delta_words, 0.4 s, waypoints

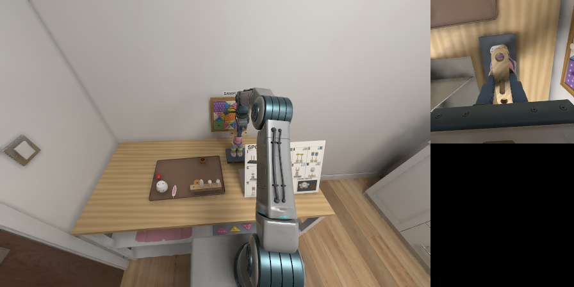R 143 596 704, 0 100 -1, -6 1 100, 25. Base. Camera 1562, 0 70 72, 100 0 0

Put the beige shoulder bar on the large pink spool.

R down 1 cw 1 open 10 B500500500
